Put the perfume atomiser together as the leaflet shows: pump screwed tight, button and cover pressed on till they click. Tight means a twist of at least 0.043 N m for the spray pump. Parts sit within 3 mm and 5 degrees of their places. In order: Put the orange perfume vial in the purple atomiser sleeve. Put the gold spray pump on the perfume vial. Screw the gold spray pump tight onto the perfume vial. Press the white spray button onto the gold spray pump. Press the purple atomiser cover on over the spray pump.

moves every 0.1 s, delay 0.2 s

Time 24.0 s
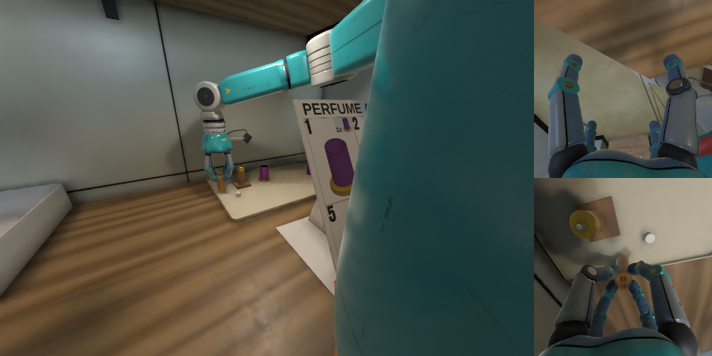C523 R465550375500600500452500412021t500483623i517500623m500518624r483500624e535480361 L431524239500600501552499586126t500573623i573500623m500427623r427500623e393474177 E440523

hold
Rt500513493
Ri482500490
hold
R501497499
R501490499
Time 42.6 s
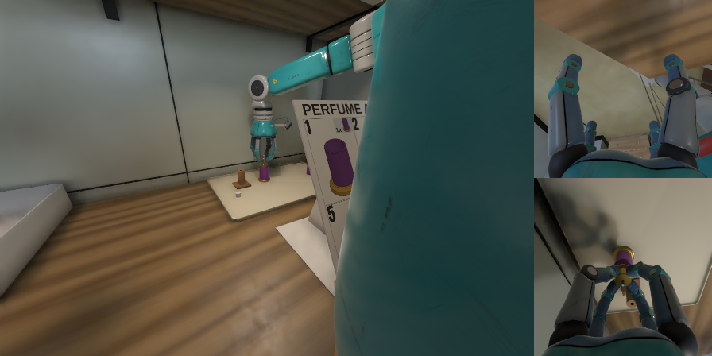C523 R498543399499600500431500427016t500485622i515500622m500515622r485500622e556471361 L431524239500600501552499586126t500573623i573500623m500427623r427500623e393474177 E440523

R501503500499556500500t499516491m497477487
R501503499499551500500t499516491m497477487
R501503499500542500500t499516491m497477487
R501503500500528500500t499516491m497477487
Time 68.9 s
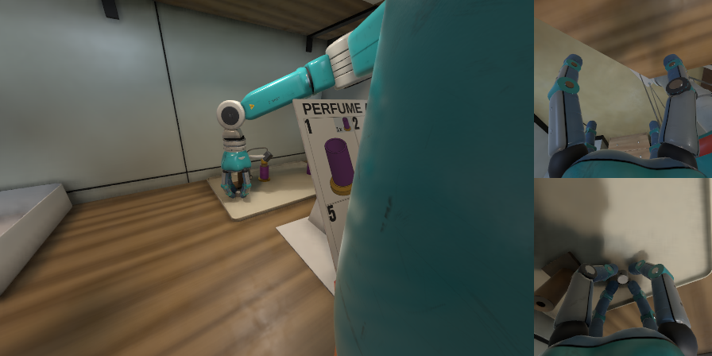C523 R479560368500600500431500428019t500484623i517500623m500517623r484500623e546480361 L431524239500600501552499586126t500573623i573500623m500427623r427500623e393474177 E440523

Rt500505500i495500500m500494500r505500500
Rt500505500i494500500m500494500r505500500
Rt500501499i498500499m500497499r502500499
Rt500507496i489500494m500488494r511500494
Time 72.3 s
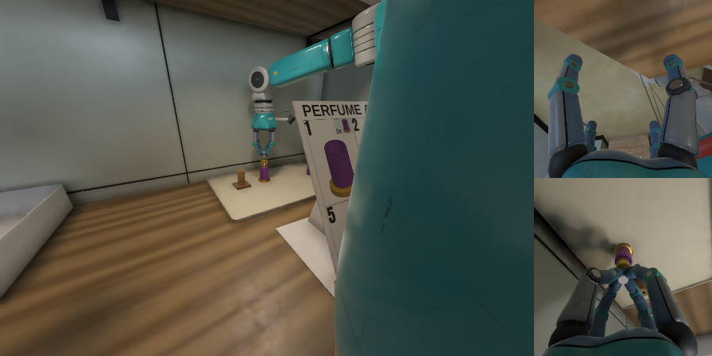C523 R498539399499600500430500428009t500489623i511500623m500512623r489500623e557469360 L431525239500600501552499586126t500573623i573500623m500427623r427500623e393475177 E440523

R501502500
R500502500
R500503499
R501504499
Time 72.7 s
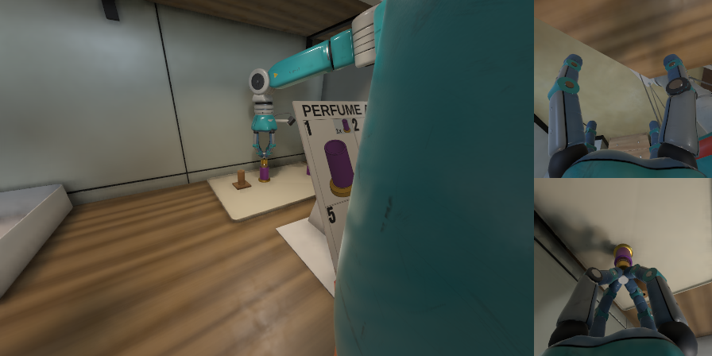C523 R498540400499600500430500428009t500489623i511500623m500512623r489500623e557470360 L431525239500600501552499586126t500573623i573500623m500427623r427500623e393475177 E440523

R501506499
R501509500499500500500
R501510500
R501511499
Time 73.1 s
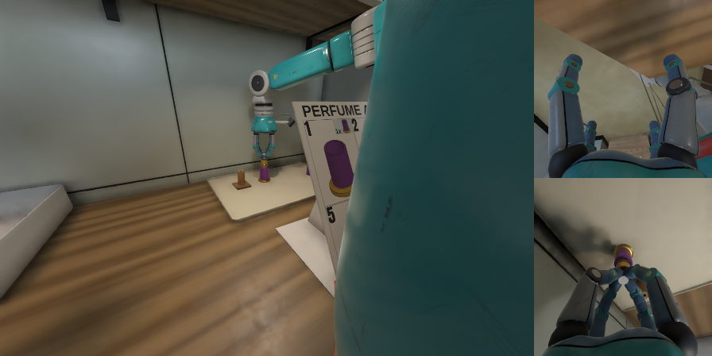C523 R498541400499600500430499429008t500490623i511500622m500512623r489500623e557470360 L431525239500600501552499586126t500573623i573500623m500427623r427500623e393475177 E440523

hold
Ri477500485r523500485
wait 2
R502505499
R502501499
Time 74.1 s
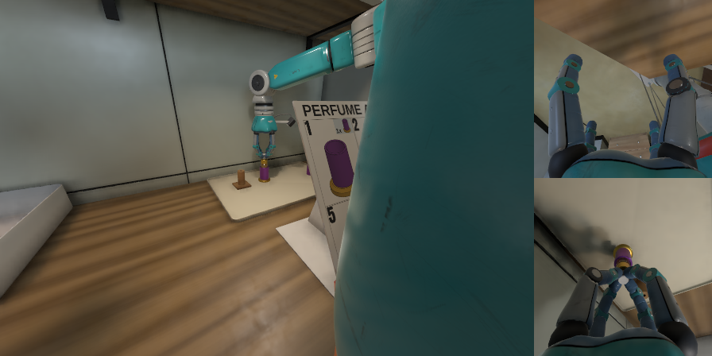C523 R498540399499600499430499428008t500489623i511500622m500512623r489500623e557470360 L431525239500600501552499586126t500573623i573500623m500427623r427500623e393475177 E440523

hold
R501498499
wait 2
R501500500
R501501500t500512493i482500489m500482489r518500489
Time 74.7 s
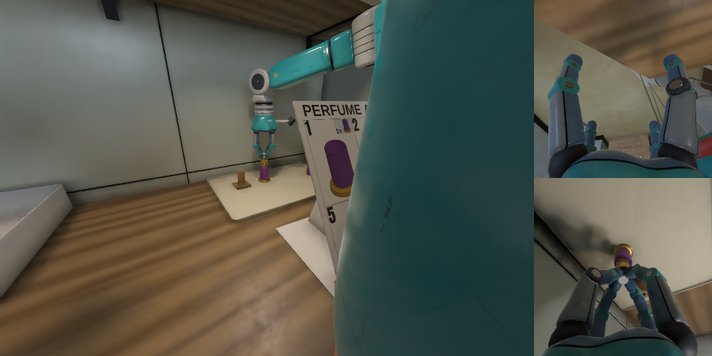C523 R498540399499600500430499428008t500490623i511500622m500512623r489500623e557470360 L431525239500600501552499586126t500573623i573500623m500427623r427500623e393475177 E440523

Rt500504498i494500497m500493497r506500497
Rt500499500i501500500m500501500r499500500
R500499499t500498500i502500500m500502500r498500500
Rt500497500i503500500m500503500r497500500
Rt500496500i504500500m500504500r496500500
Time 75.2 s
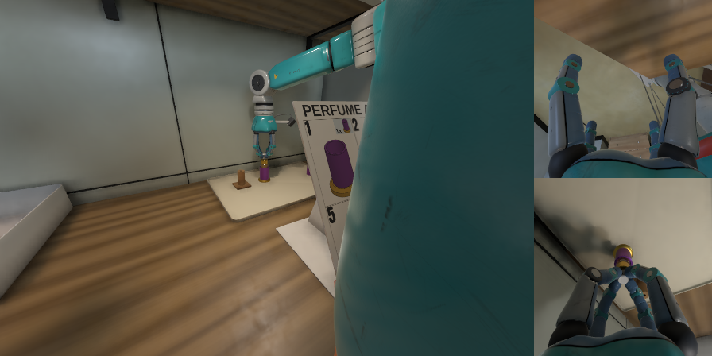C523 R498540399499600500430499429013t500487623i513500623m500514623r487500623e557470360 L431525239500600501552499586126t500573623i573500623m500427623r427500623e393475177 E440523

Rt500495500i505500500m500505500r495500500
hold
Rm500502500
hold
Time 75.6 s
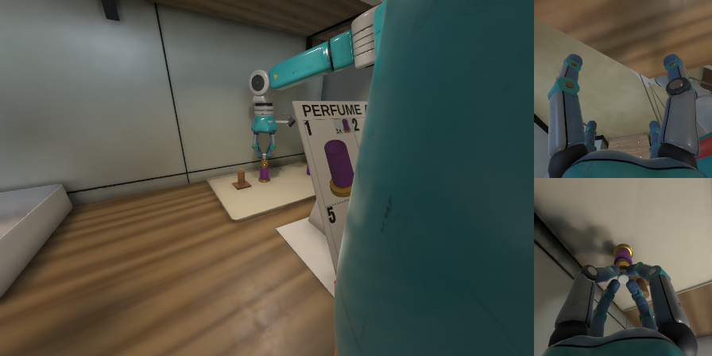C523 R498541399499600500430499428022t500482623i518500623m500518623r483500623e557470360 L431525239500600501552499586126t500573623i573500623m500427623r427500623e393475177 E440523

hold
hold
R501491500
R502483500t500495500i504500500m500504500r496500500
R509480503t500489500i511500500m500511500r489500500
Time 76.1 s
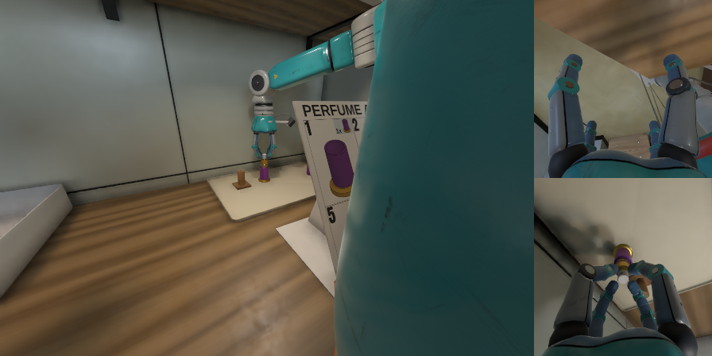C523 R498538399499600500430499428023t500482623i519500623m500519623r481500623e557469360 L431525239500600501552499586126t500573623i573500623m500427623r427500623e393475177 E440523

R520482506
R534488510
R546493514
R551497516t500499500
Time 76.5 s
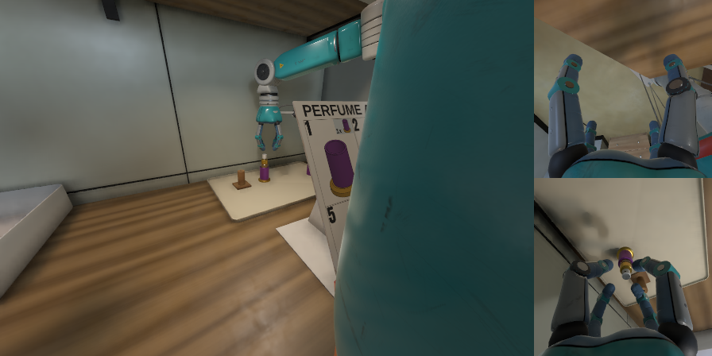C523 R506533402499600500430499428043t500471623i528500623m500528623r472500623e563465358 L431525239500600501552499586126t500573623i573500623m500427623r427500623e393475177 E440523

R551501516500500499500
R551507516
R549513516
R543519514
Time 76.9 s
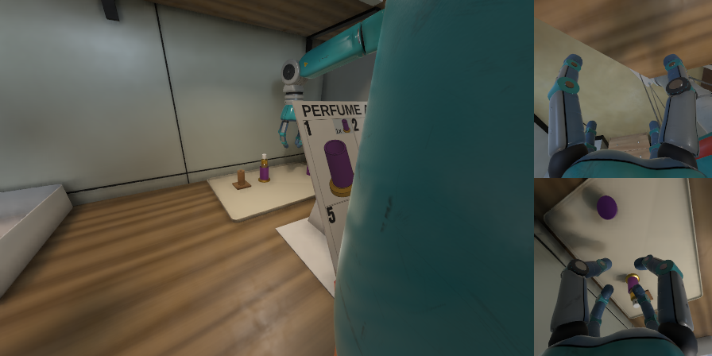C523 R528534409500600500430500428045t500471623i530500623m500529623r471500623e572461355 L431525239500600501552499586126t500573623i573500623m500427623r427500623e393475177 E440523

R535524510
R521522506
R509517503
R502510500
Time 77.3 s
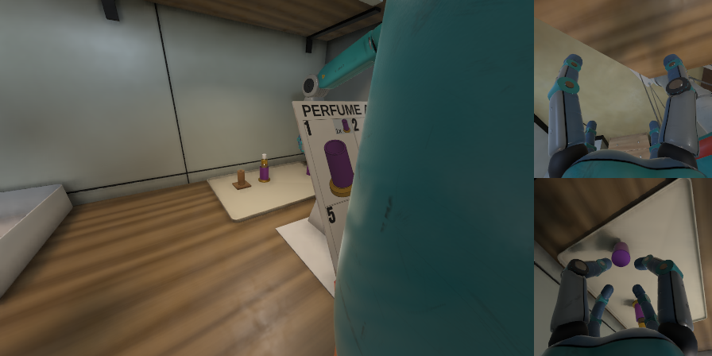C523 R542543414500600500430499429045t500471623i530500623m500529623r471500623e574463354 L431525239500600501552499586126t500573623i573500623m500427623r427500623e393475177 E440523

R501504500
R500501499
hold
hold
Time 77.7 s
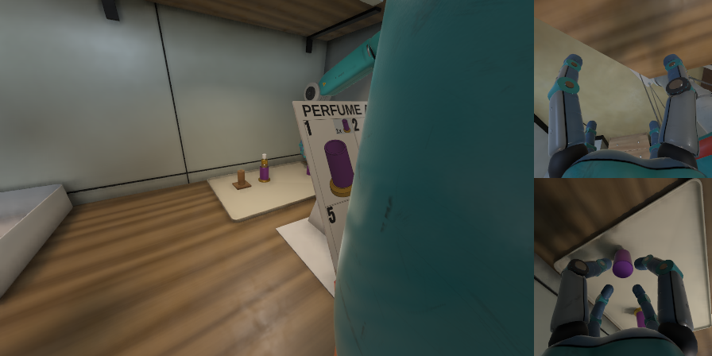C523 R543547414500600500430500429045t500471623i530500623m500529623r471500623e573465355 L431525239500600501552499586126t500573623i573500623m500427623r427500623e393475177 E440523

hold
R501503500
R502507500501500500500
R502510500
R502510500
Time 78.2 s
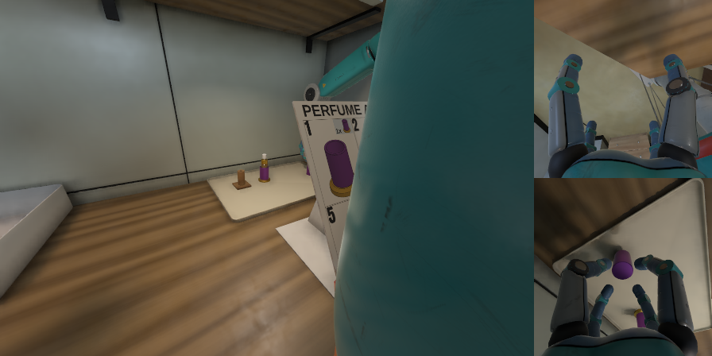C523 R543549414500600500430500429045t500471623i530500623m500529623r471500623e573465355 L431525239500600501552499586126t500573623i573500623m500427623r427500623e393475177 E440523

R501507500
R501504499
hold
hold
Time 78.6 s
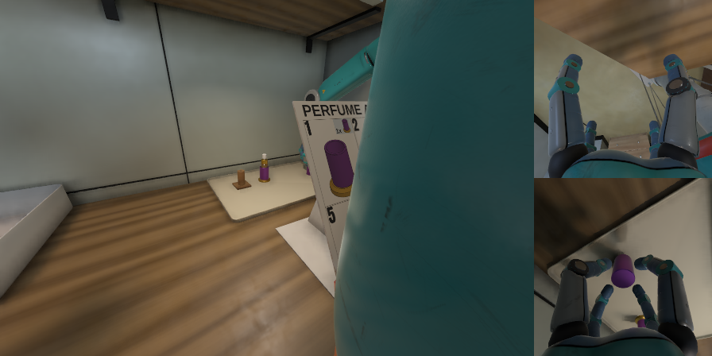C523 R543552414500600501430500429045t500471623i530500623m500529623r471500623e573467355 L431525239500600501552499586126t500573623i573500623m500427623r427500623e393475177 E440523

R500498500t500504500i496500500m500495500r504500500
Rt500505500i495500500r505500500
Rt500505500m500495500
Rt500505500i495500500m500494500r505500500
Rt500505500i495500500m500495500r505500500
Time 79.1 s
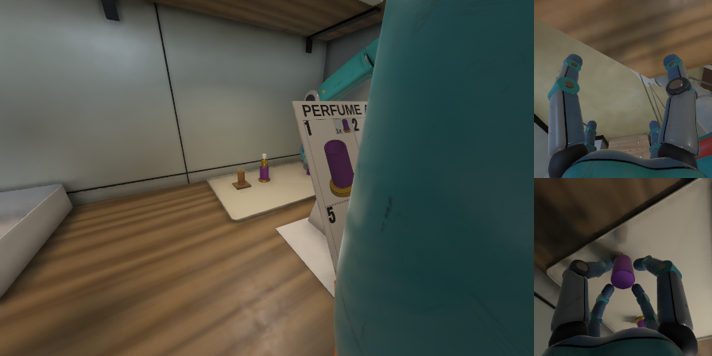C523 R543552414500600501430500429038t500474623i526500623m500526623r474500623e573467355 L431525239500600501552499586126t500573623i573500623m500427623r427500623e393475177 E440523

Rt500505500i495500500m500494500r505500500
Rt500501500i495500500m500497500r505500500
Rt500501500i499500500m500497499r502500500
Rt500511495i486500493m500484492r515500493
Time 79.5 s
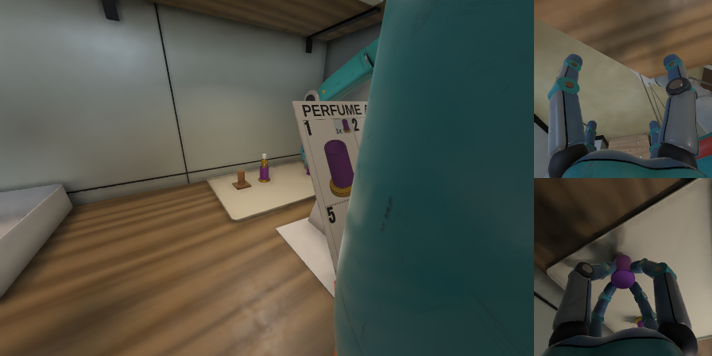C523 R543552414500600501430500429030t500478624i522500624m500522624r478500624e573467355 L431525239500600501552499586126t500573623i573500623m500427623r427500623e393475177 E440523

Rt500521489i473500484m500472483r527500484
Rt500526484i466500476m500465475r534500476
Ri467500478m500466477
hold
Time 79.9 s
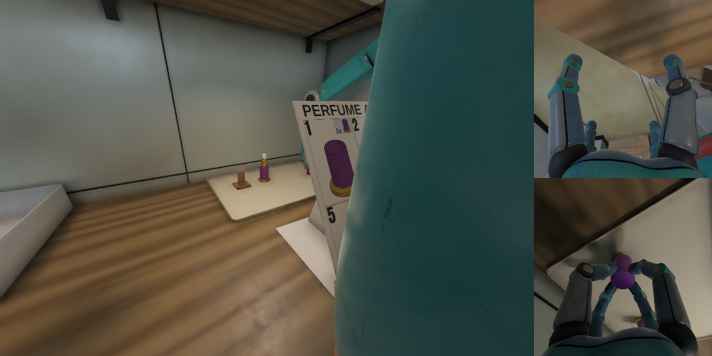C523 R543552414500600501430500429026t500480623i520500622m500520623r480500622e573467355 L431525239500600501552499586126t500573623i573500623m500427623r427500623e393475177 E440523

Rr533500478
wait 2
R500492499
R498483499
R493475498
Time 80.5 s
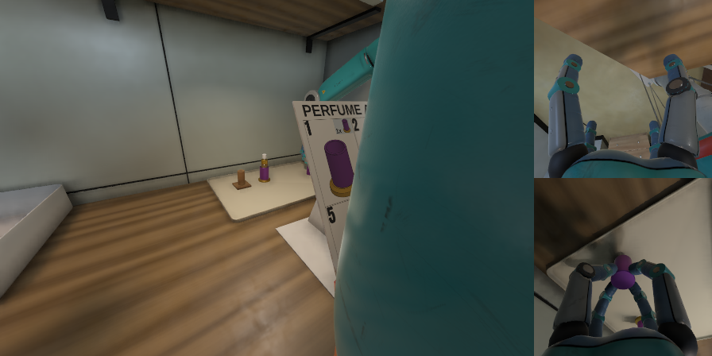C523 R543551414500600500430500429026t500480622i520500622m500520622r480500622e573467355 L431525239500600501552499586126t500573623i573500623m500427623r427500623e393475177 E440523

R487470495
R476467492499500500500
R467467489
R458470486
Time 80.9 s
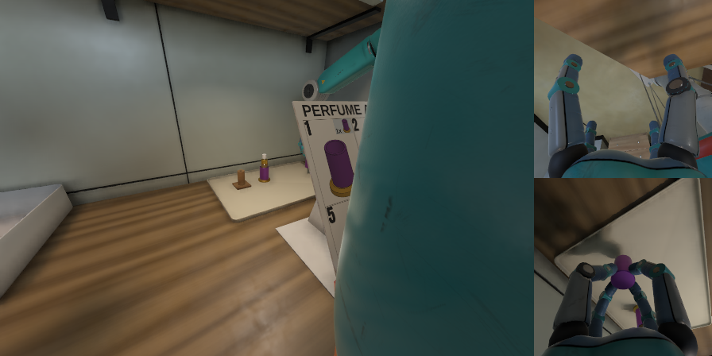C523 R539541412500600501430500429026t500480622i520500622m500520622r480500622e574462354 L431525239500600501552499586126t500573623i573500623m500427623r427500623e393475177 E440523

R454473484
R452477483
R451481483e478501507
R453489484e475504508
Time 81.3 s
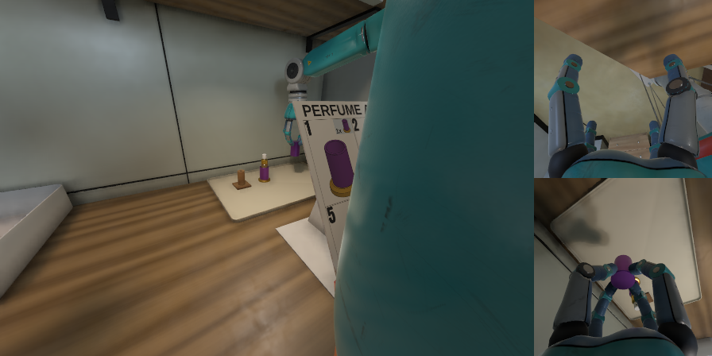C523 R518528405500600500430500428026t500480622i520500622m500520622r480500622e569462356 L431525239500600501552500586126t500573623i573500623m500427623r427500623e393475177 E440523

R457494485
R471500490
R483502494
R493503497
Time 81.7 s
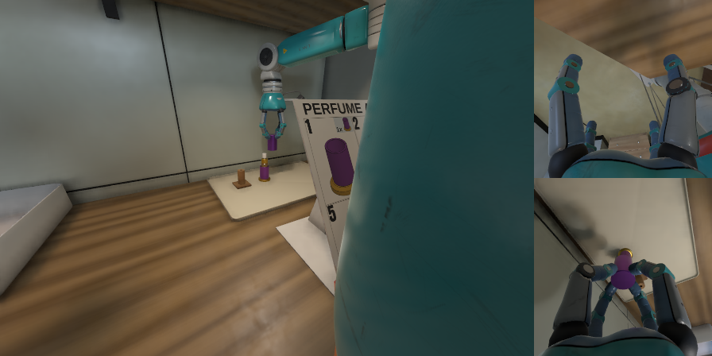C523 R501525400500600500430500428026t500480622i520500622m500520622r480500622e559463359 L431524239500600501552499586126t500573623i573500623m500427623r427500623e394474177 E440523

R498502499
R501501500
R502500500
hold
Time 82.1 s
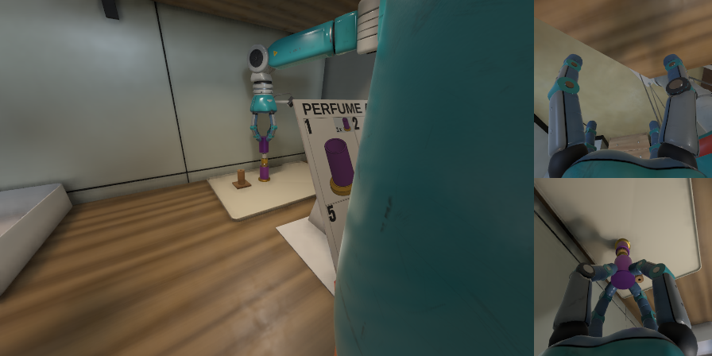C523 R498526399500600500430500429026t500480622i520500622m500520622r480500622e558464359 L431524239500600501552499586126t500573623i573500623m500427623r427500623e393474177 E440523

R501499499
hold
hold
R501500500501500500500
R501503500502500500500
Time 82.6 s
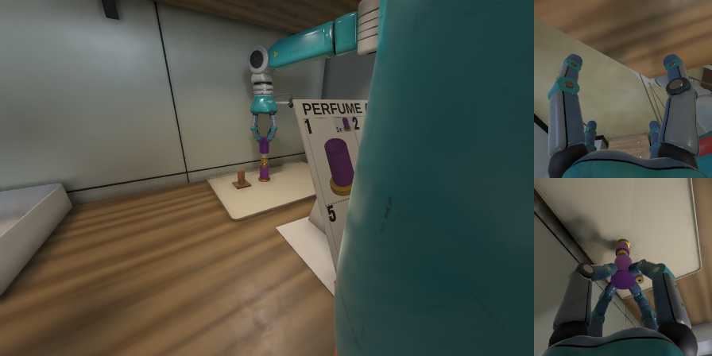C523 R498527399500600500430500428026t500480622i520500622m500520622r480500622e558464359 L431524239500600501552499586126t500573623i573500623m500427623r427500623e393474177 E440523

R501507499
R501510499
R501512499
R501512500
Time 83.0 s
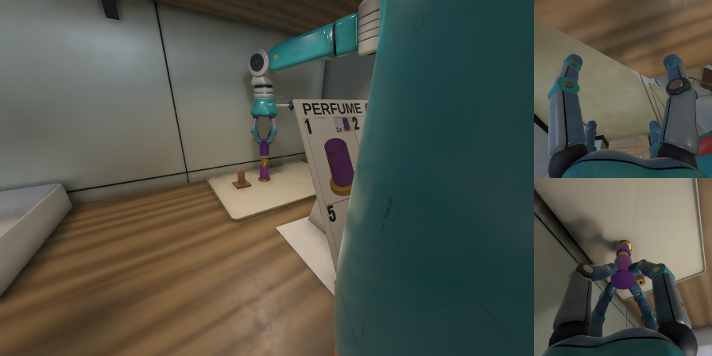C523 R498530399500600501430501428026t500480622i520500622m500520622r480500622e558465359 L431524239500600501552499586126t500573623i573500623m500427623r427500623e393474177 E440523

R501510500
R501506500
R500502500
R500500499
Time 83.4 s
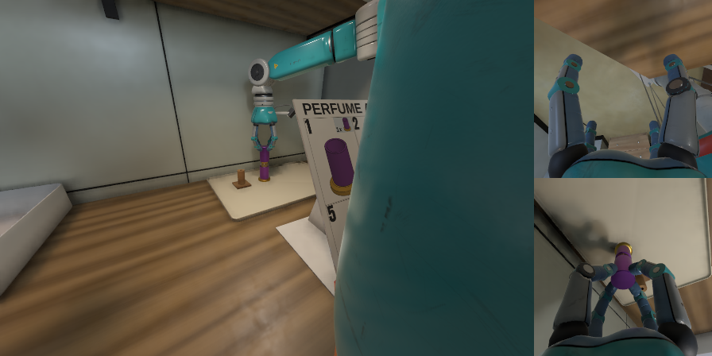C523 R498535399500600501430501428026t500480622i520500622m500520622r480500622e558467360 L431524239500600501552499586126t500573623i573500623m500427623r427500623e393474177 E440523

R501499499
hold
hold
hold
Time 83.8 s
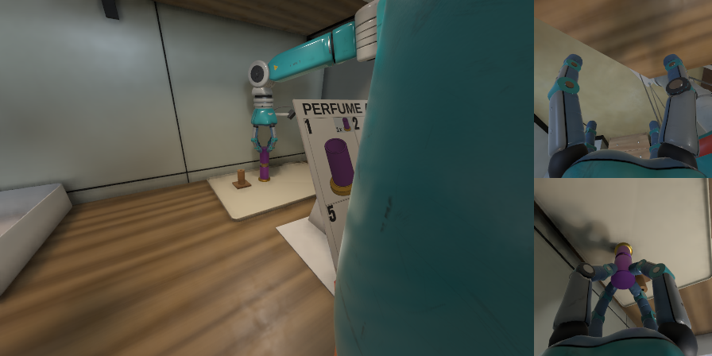C523 R498535399500600501430501428026t500480622i520500622m500520622r480500622e558467360 L431524239500600501552499586126t500573623i573500623m500427623r427500623e393474177 E440523

R501499500
R501500500500500501500
R501502500
R501502500
R500503499
R500504499
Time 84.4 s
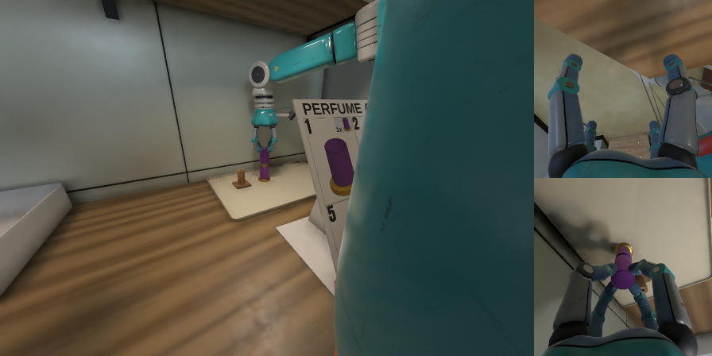C523 R498536399500600501430500429026t500480622i520500622m500520622r480500622e558467360 L431524239500600501552499586126t500573623i573500623m500427623r427500623e393474177 E440523

R500504499
R501503500
R501503500
R501504499
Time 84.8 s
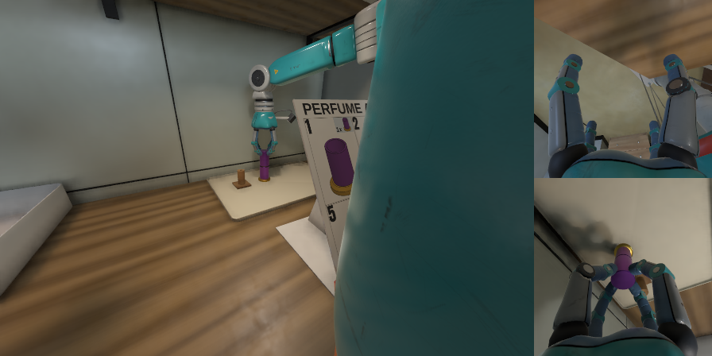C523 R498538399500600501430500428026t500480622i520500622m500520622r480500622e558468360 L431524239500600501552499586126t500573623i573500623m500427623r427500623e393474177 E440523

R501506499
R501508500
R501509500
R501510500
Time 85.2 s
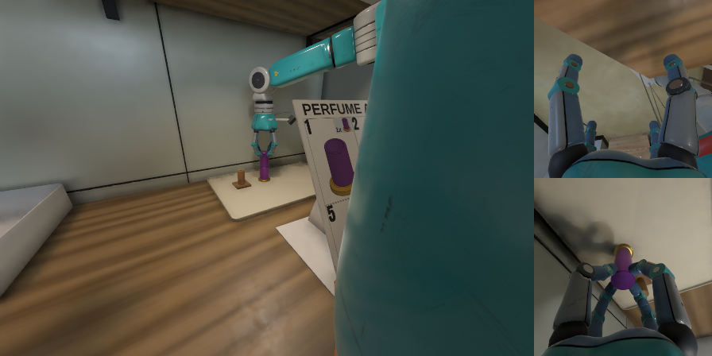C523 R498539400499600502430500429026t500481622i520500622m500520622r480500622e557469360 L431524239500600501552499586126t500573623i573500623m500427623r427500623e393474177 E440523

hold
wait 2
R501505499
R501500499
R501498500
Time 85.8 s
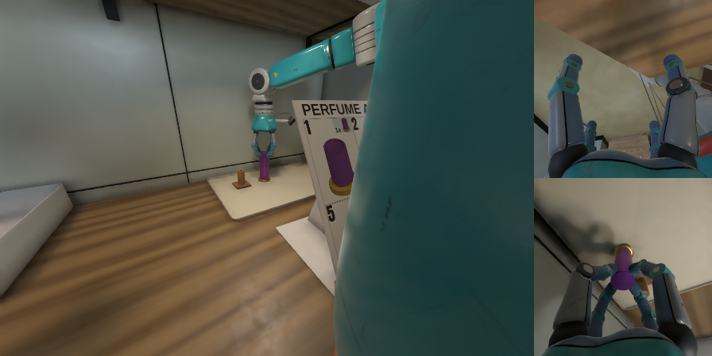C523 R498539400499600502430501429025t500481622i519500622m500520622r480500622e557469360 L431524239500600501552499586126t500573623i573500623m500427623r427500623e393474177 E440523

R501496500
R501495500
hold
hold
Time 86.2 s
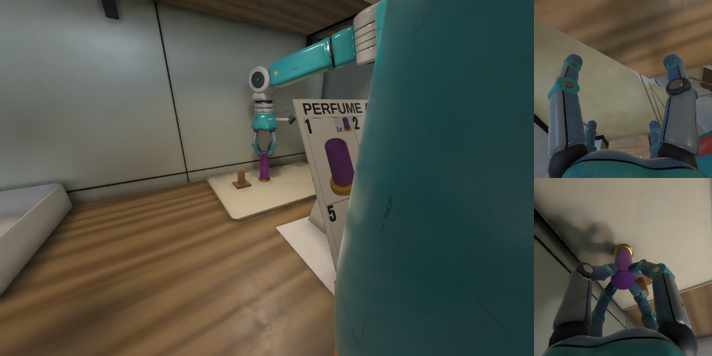C523 R498538399500600501430501428026t500481622i520500622m500520622r480500622e557468360 L431524239500600501552499586126t500573623i573500623m500427623r427500623e393474177 E440523

hold
R501499499
R501500499t500518490i474500485m500473484r526500485
Rt500507497i490500496m500490496r510500496
Rt500499500i501500500m500501500r499500500
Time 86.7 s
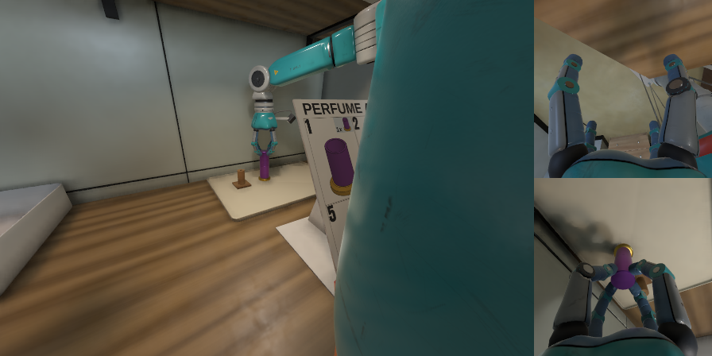C523 R498538399499600501430500428026t500481622i520500622m500520622r480500622e558468360 L431524239500600501552499586126t500573623i573500623m500427623r427500623e393474177 E440523

Rt500498500i502500500m500502500r498500500
Rt500497500i503500500m500503500r497500500
Rt500497500i503500500m500503500r497500500
Rt500496500i504500500m500505500r496500500
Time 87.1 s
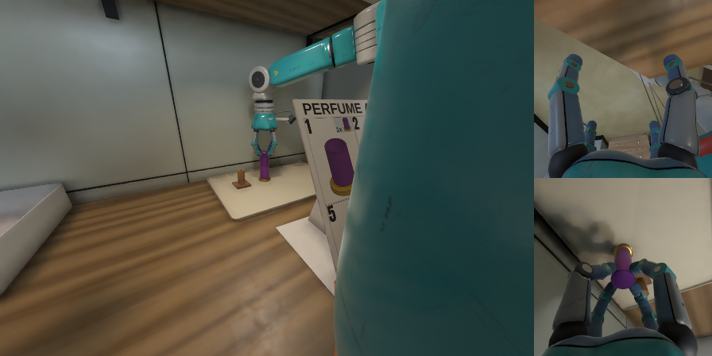C523 R498538399500600501430501429032t500477623i522500623m500523623r477500623e558468360 L431524239500600501552499586126t500573623i573500623m500427623r427500623e393474177 E440523

Ri504500500r496500500
hold
Rt500499500
Rt500499500
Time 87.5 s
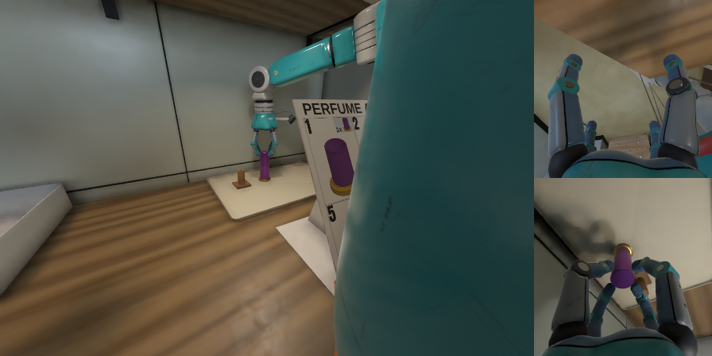C523 R498538399500600501430500428040t500473623i526500623m500527623r473500623e558468360 L431524239500600501552499586126t500573623i573500623m500427623r427500623e393474177 E440523

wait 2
R501494500t500491500i509500500m500509500r491500500
R500489499t500490500i511500500m500510500r490500500
R500484498
R499481495
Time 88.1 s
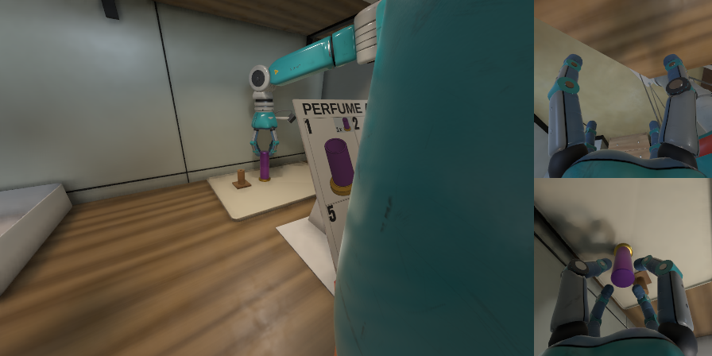C523 R498536399500600501430501429053t500466623i533500623m500533623r467500623e558467360 L431524239500600501552499586126t500573623i573500623m500427623r427500623e393474177 E440523

R497481489m500502500
R493482483
R489486472
R486490463
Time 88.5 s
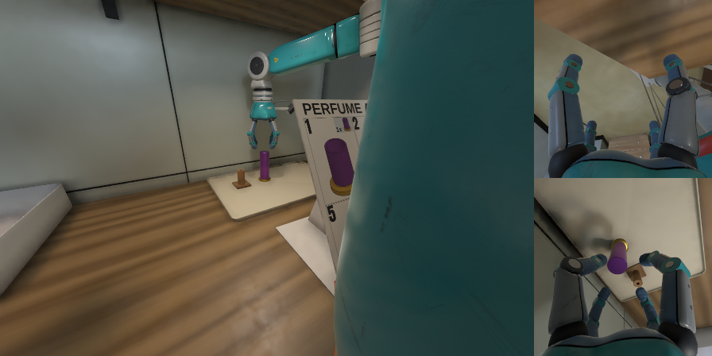C523 R496529395499600501430501428061t500463623i538500623m500537623r463500623e559464359 L431524239500600501552499586126t500573623i573500623m500427623r427500623e393474177 E440523

R484494457
R482496453
R482498453
R483499455
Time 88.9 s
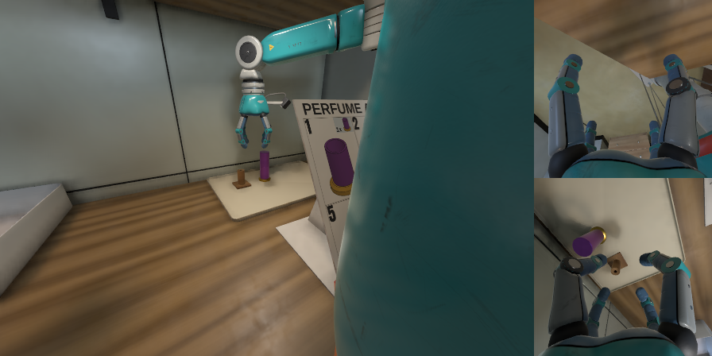C523 R488526375500600502430501428061t500463623i538500623m500537623r463500623e559463359 L431524239500600501552500586126t500573623i573500623m500427623r427500623e393474177 E440523

R486499461
R489498471
R493499481e492499501
R496499489
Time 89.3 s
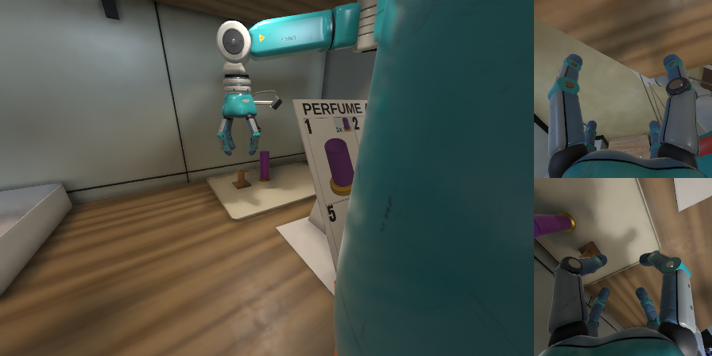C523 R483526361500600502430501429061t500463623i538500623m500537623r463500623e555464360 L431524239500600501552499586126t500573623i573500623m500427623r427500623e393474177 E440523

hold
hold
hold
R501499499
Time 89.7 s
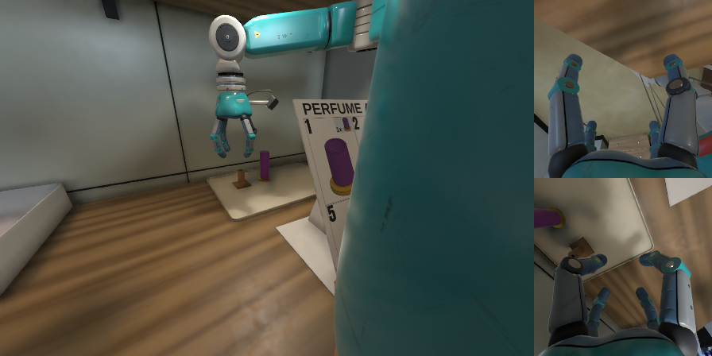C523 R482526358500600501430501428061t500463623i538500623m500537623r463500623e554464360 L431524239500600501552499586126t500573623i573500623m500427623r427500623e393474177 E440523

hold
hold
hold
hold
hold
